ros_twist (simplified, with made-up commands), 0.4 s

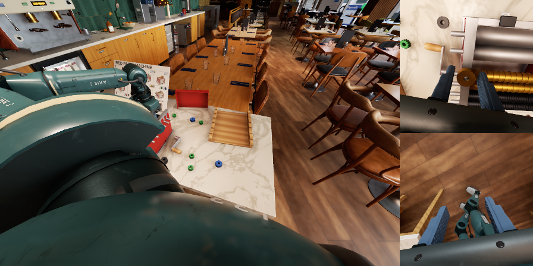R 256 -425 253, -3 0 -100, -82 -57 3, 59. L 216 532 175, 0 -1 -100, -35 94 -1, 37. Base. Head 48 46. Camera 83 60 569, 46 52 -72, 75 -66 0

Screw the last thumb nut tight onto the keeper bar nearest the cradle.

right_twist: {linear: {x: 0.000, y: 0.000, z: 0.000}, angular: {x: 0.00, y: 0.00, z: 0.00}}
right_gripper: {position: 0.059}
left_twist: {linear: {x: 0.001, y: -0.001, z: -0.001}, angular: {x: 0.02, y: 0.01, z: 2.05}}
left_gripper: {position: 0.037}
cmd_vel: {linear: {x: 0.000, y: 0.000}, angular: {z: 0.000}}
head: {pan: 0.00, tilt: 0.00}
